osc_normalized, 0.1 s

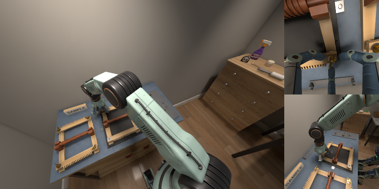R 557 275 49, 0 0 -100, 65 76 0, 38, tips 0 -27 133, 24 14 133, -24 14 133. Base. Camera 44 177 710, 61 -28 -74, -42 -91 0

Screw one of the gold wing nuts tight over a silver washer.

[0.000, 0.000, 0.000, 0.002, -0.013, 0.321, 0.46, 0.000, 0.000, 0.000, 0.000, 0.000, 0.000, 0.000, 0.000, 0.000, 0.000, 0.000, 0.000]
